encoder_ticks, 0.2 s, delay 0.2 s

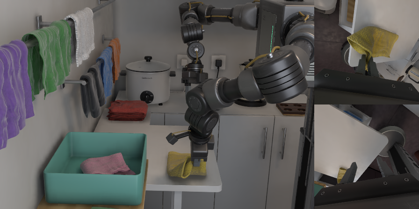R joints 90 39 -107 134 -59 -12 50, 369 -160 130, 0 31 -95, -77 -61 -19, 60. L joints 78 67 -107 117 -46 4 -45, 391 307 76, 0 -49 -87, 0 -87 49, 8. Torso joints 841. Base. Camera 497 1540 645, 2 -95 -30, -100 -2 1
3071,2493,828,3575,1377,1907,2619,60,2940,2814,832,3381,1528,2099,1536,8,841,0,0,2048

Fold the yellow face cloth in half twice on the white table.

3068,2493,827,3574,1378,1905,2616,60,3033,2684,814,3484,1381,1959,1775,8,842,0,0,2048
